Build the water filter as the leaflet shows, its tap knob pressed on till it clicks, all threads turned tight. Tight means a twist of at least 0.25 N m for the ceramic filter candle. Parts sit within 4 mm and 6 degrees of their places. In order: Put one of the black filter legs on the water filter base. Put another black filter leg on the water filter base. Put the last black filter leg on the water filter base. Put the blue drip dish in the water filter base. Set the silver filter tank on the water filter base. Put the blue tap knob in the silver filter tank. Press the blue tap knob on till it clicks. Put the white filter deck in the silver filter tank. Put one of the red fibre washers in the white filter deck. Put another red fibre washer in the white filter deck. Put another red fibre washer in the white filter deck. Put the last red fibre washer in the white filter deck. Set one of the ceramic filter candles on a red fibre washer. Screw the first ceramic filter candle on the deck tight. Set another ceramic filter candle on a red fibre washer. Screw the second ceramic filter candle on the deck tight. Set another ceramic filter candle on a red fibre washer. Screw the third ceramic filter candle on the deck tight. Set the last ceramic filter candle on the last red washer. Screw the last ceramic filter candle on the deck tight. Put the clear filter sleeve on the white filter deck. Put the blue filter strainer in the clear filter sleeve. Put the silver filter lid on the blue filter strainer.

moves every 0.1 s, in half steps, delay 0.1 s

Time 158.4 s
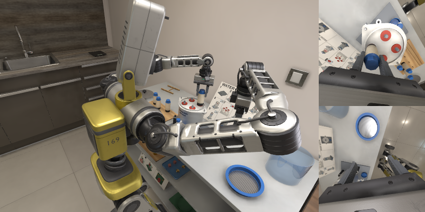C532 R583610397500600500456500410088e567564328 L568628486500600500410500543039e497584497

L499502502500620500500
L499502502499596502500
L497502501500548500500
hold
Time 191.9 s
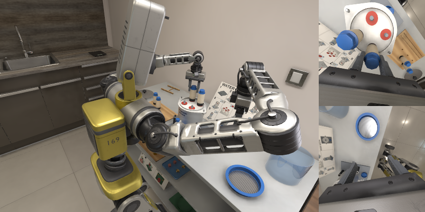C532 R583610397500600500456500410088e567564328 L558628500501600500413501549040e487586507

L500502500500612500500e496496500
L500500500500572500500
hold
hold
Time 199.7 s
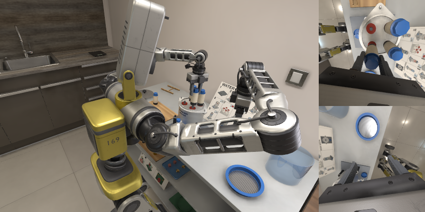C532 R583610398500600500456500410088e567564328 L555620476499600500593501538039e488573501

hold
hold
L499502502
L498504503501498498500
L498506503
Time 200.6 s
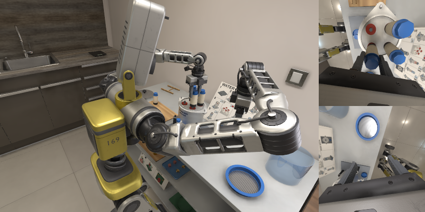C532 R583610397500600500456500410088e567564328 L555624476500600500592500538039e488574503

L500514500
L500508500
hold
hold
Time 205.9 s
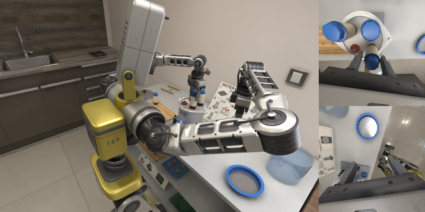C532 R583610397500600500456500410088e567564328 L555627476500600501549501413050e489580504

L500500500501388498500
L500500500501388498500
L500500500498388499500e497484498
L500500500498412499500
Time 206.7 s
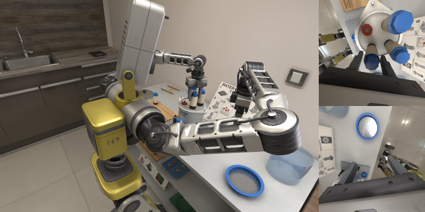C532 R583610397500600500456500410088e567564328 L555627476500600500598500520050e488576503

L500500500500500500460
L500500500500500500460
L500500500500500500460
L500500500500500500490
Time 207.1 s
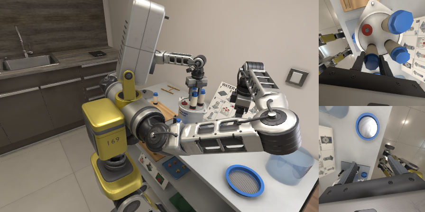C532 R583610397500600500456500410088e567564328 L555627476500600500598500520039e488576503

L500500500500528500490
L500500500500574500490
L500500500500606500500
L500500500500616500500
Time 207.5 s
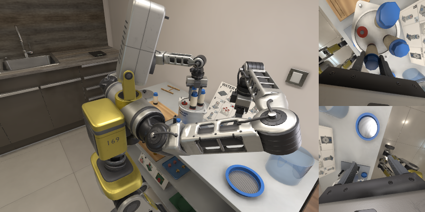C532 R583610397500600500456500410088e567564328 L555627476500600500599500483039e488577503

L500500500500618500500
L500500500502618501500
L500500500502618501500
L500500500502616501500
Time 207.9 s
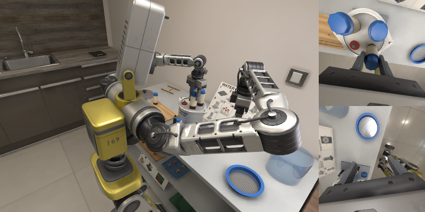C532 R583610397500600500456500410088e567564328 L555627476500600500558500418039e489580504

L500500500502616501500
L500500500502618501500
L500500500502618501500
L500500500502618501500e501498498
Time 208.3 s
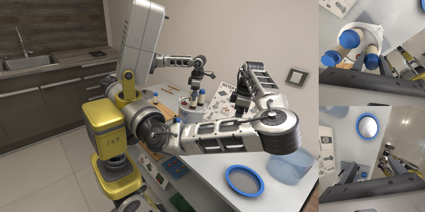C532 R583610397500600500456500410088e567564328 L555627476500600500462500408039e489583504

L500500500502618501500
L500500500503616499500
L499500502501616498500
L499500502500618500500
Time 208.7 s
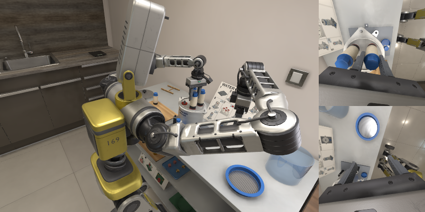C532 R583610397500600500456500410088e567564328 L555627476500600500408500461039e489583504

L500500500501618498500
L500500500501618498500
L500500500501618498500
L500500500500616500500
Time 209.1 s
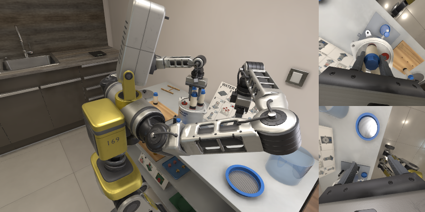C532 R583610397500600500456500410088e567564328 L555627476500600500418500558039e490586505

L500500500500616500500
L500500500500618500500
L500500500500592500500
L500500500500544500500
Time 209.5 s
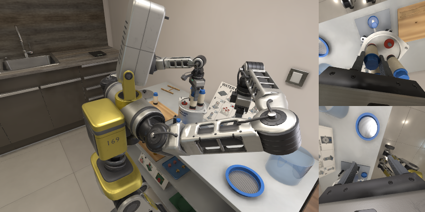C532 R583610397500600500456500410088e567564328 L555627476500600500483500598039e490587505

hold
hold
L500500500500500500511
hold
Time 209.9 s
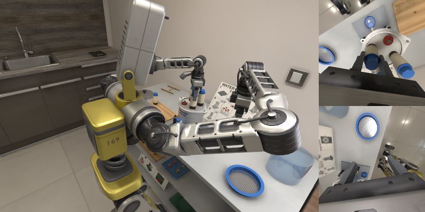C532 R583610397500600500456500410088e567564328 L555627476500600500502500600039e490588505

hold
hold
L500500500500490500500
L500500500500450500500
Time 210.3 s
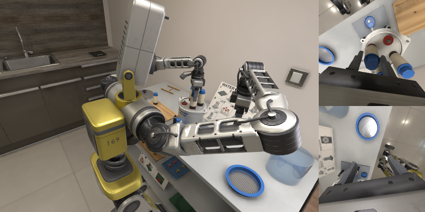C532 R583610397500600500456500410088e567564328 L555627476500600500501500600050e490588505

L500500500500406500500
L500500500501386498500e497488501
L500500500501384498500
L500500500500384500500
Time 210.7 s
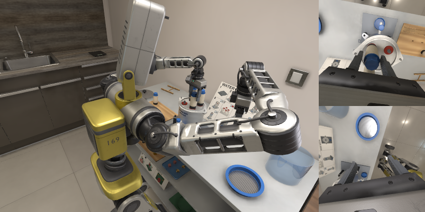C532 R583610397500600500456500410088e567564328 L555627476500600501436500577050e490586505

L502500501498382499500
L503500499498382499500
L500500500500382500500
L500500500500382500500
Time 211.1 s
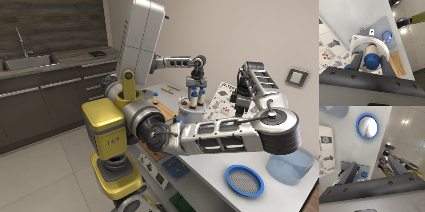C532 R583610397500600500456500410088e567564328 L555627476500600500400500498050e489585505

L500500500500384500500e499486497
L500500500500384500500
L500500500501382498500
L500500500501382498500
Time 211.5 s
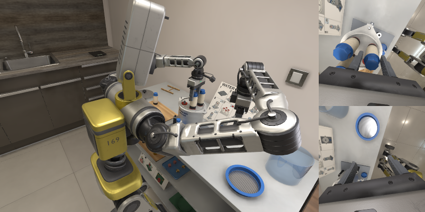C532 R583610397500600500456500410088e567564328 L555628476500600500430500428050e489583504

L499500502500382500500
L499500502498382499500
L500500500498384499500
L500500500500384500500
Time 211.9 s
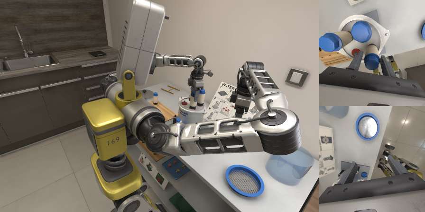C532 R583610397500600500456500410088e567564328 L555628476500600500524500403050e489581504

L500498500500382500500
L500498500500382500500e497482496
L500500500500384500500
L500500500500384500500
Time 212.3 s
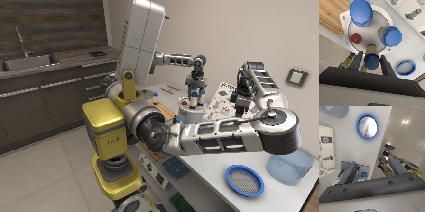C532 R583610397500600500456500410088e567564328 L555627476500600501591500458050e488579504

L498502499500390500500
L500500500500432500500
L500498500500478500500
L500500500500496500500
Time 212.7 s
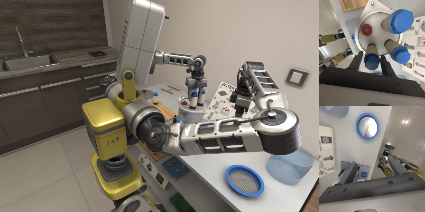C532 R583610397500600500456500410088e567564328 L555627476500600500598500520050e488577503

hold
hold
L500500500500502500460
L500500500500502500460
L500500500500500500460
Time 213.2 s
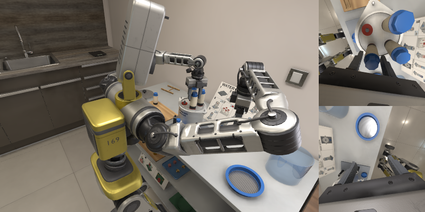C532 R583610397500600500456500410088e567564328 L555627476500600500598500521050e488576503

L500500500500500500490
L500500500500508500490
L500500500500550500490
L500500500500594500500
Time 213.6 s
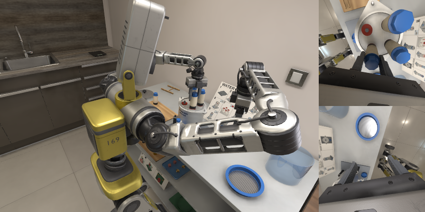C532 R583610397500600500456500410088e567564328 L555627476500600500598500520039e488577503

L500500500500612500500
L500500500500616500500
L500500500500618500500
L500500500502618501500
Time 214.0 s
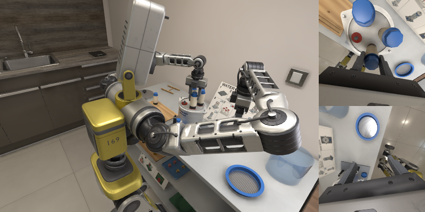C532 R583610397500600500456500410088e567564328 L555627476500600500582500443039e488579504

L500500500502618501500
L500500500502618501500
L500500500502616501500
L500500500502616501500e500502500
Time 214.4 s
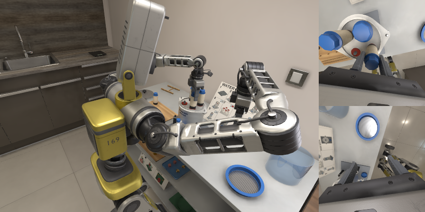C532 R583610397500600500456500410088e567564328 L555628476500600500506500400039e489582504

L500500500502618501500
L500500500502618501500
L500500500502618501500
L500500500503618499500
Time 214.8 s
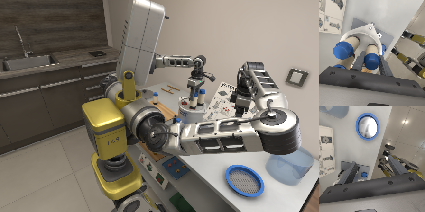C532 R583610397500600500456500410088e567564328 L555628476500600500434500425039e489583505

L500500500503616499500
L500500500503616499500
L500500500501618498500
L500500500500618500500
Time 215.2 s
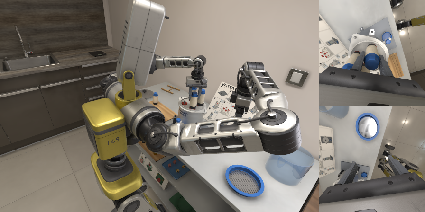C532 R583610397500600500456500410088e567564328 L555628476500600500401500515039e490585505

L500500500500618500500
L500500500500618500500
L500500500500618500500
L500500500500608500500
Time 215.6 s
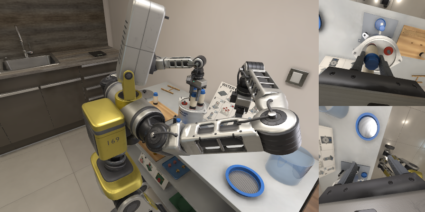C532 R583610397500600500456500410088e567564328 L555628476500600500451500587039e490587505

L500500500500568500500
hold
hold
L500500500500500500500
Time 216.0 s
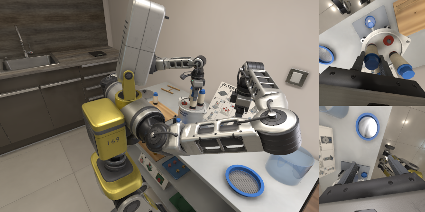C532 R583610397500600500456500410088e567564328 L555628476500600500501500600039e490588505

L500500500500500500511
hold
hold
hold
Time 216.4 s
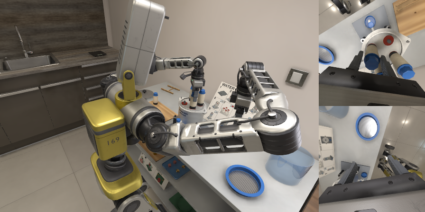C532 R583610397500600500456500410088e567564328 L555628476500600500501500600050e490588505

L500500500500492500500
L500500500500450500500e495490502
L500500500500406500500
L500500500500388500500
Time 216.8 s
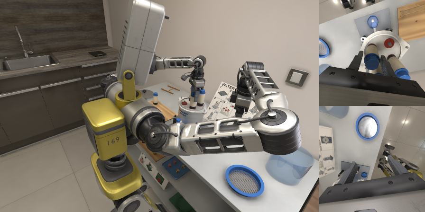C532 R583610397500600500456500410088e567564328 L555628476500600500485500599050e490587505

L500500500500384500500
L500500500500382500500
L500500500501382498500
L500500500501382498500
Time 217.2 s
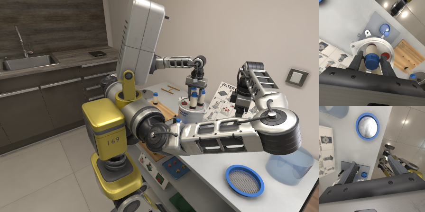C532 R583610397500600500456500410088e567564328 L555628476500600500409500541050e490586505

L500500500500384500500
L500500500498384499500
L502500501498382499500
L502500501500382500500e499486497
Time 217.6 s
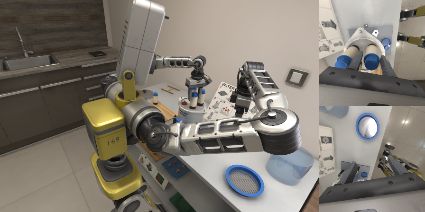C532 R583610397500600500456500410088e567564328 L555628476501600500411501455050e489585505

L500500500500384500500
L500500500500384500500
L499500502500382500500
L500498500501382498500
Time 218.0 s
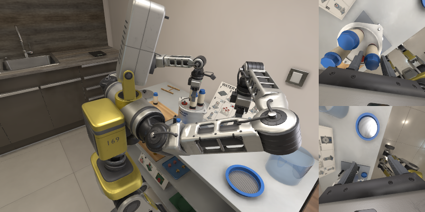C532 R583610397500600500456500410088e567564328 L555628476500600500480500402050e489582504

L500500500500384500500
L500500500500384500500
L500500500500382500500
L500500500500382500500e497484496
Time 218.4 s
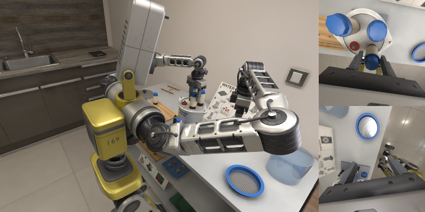C532 R583610397500600500456500410088e567564328 L555628476500600501555501416050e489581504

L500500500500384500500
L500500500500384500500
L498500499500392500500
L500500500500432500500
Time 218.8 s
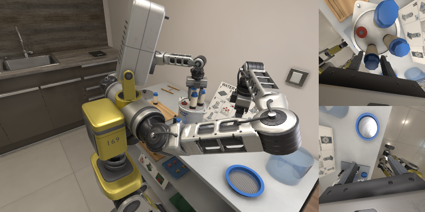C532 R583610397500600500456500410088e567564328 L555628476499600500600501501050e488578503

L500500500500476500500
hold
hold
L500498500500502500460
L500500500500500500460
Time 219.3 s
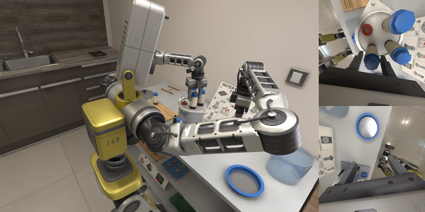C532 R583610397500600500456500410088e567564328 L555628476499600500598500521050e488577503

L500500500500500500461
hold
L500500500500508500500
L500500500500550500500
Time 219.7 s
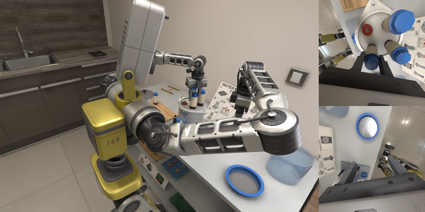C532 R583610397500600500456500410088e567564328 L555628476499600500598501520039e488577503

L500500500500594500500
L500500500500614500500
L500500500500616500500
L500500500500616500500
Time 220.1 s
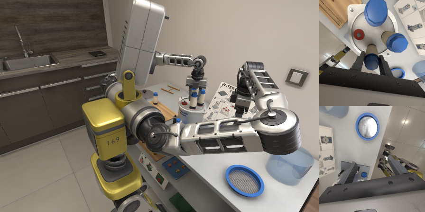C532 R583610397500600500456500410088e567564328 L555628476500600501596501473039e489579504

L500500500500618500500
L500500500500618500500
L500500500500618500500
L500500500500618500500e499504502
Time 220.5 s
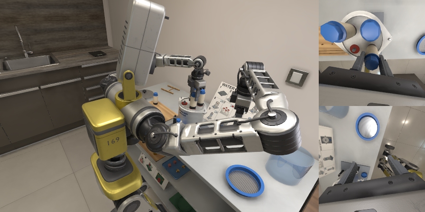C532 R583610397500600500456500410088e567564328 L555628476500600501528501404039e489582504

L500500500500616500500
L500500500502616501500
L500500500502618501500
L500500500502618501500
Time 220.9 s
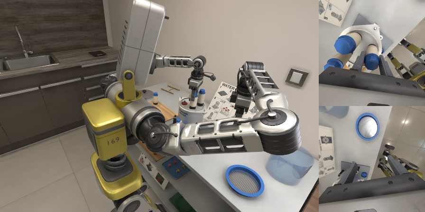C532 R583610397500600500456500410088e567564328 L555628476501600500443501418039e489583505

L500500500502618501500
L500500500502618501500
L500500500502616501500
L500500500502616501500
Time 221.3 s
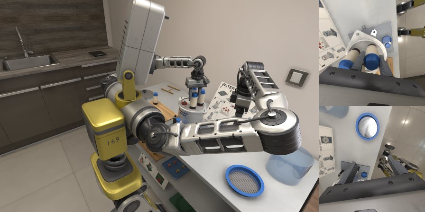C532 R583610397500600500456500410088e567564328 L555628476501600500401501483039e489585505

L500500500502618501500
L500500500502618501500
L500500500502618501500
L500500500501620498500
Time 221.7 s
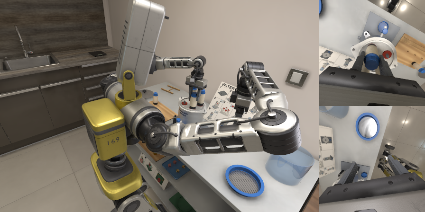C532 R583610397500600500456500410088e567564328 L555628476500600499432500573039e490587505

L500502500500614500500e500498500
L500502500500574500500
hold
L500502500500510500500
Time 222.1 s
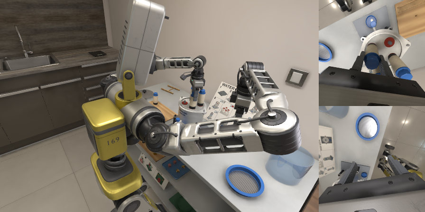C532 R583610397500600500456500410088e567564328 L555628476500600500497500600040e490587505

hold
hold
hold
hold
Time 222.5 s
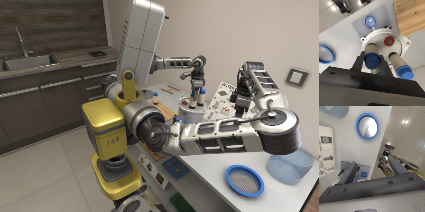C532 R583610397500600500456500410088e567564328 L555628476500600500500500600039e490587505

hold
L500502500500502500513
hold
hold
hold
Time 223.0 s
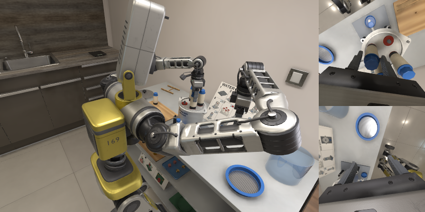C532 R583610397500600500456500410088e567564328 L555628476500600500501500600052e490587505

L500496500
L500476500
L500452500
L498428503e499458490
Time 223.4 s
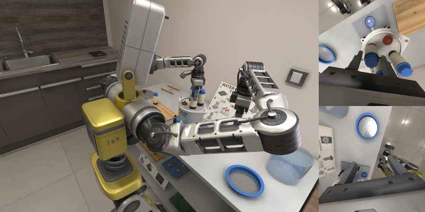C532 R583610397500600500456500410088e567564328 L555626476500600500501500600052e490586505

L494418510500498500500e492440489
L476440539500482500500e470456509
L455476573500464500500e441472532
L441508598500448500500e422490546
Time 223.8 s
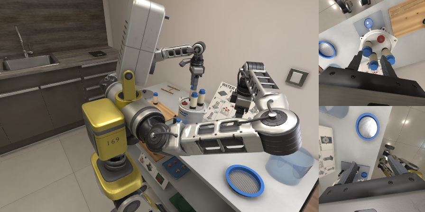C532 R583610397500600500456500410088e567564328 L551611482500600500492500600052e487576504

L436524607500436500500
L435530608499428502500
L435532608499424502500
L435532608502420501500
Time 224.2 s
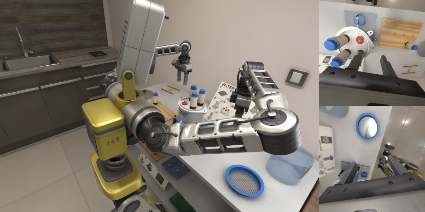C532 R583610397500600500456500410088e567564328 L537616506500600500444500583052e470577514

L435532608502416501500
L435532608500414500500
L435532608500414500500e446514511
L436532607502416501500e455510507
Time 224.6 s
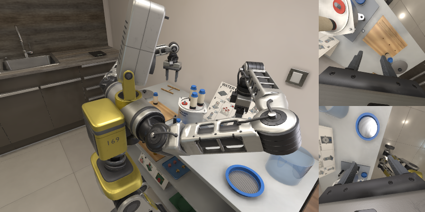C532 R583610397500600500456500410088e567564328 L522623530500600500405500532052e454583519

L437534605502418501500
L438546603502422501500
L441560598500426500500
L450578587500432500500
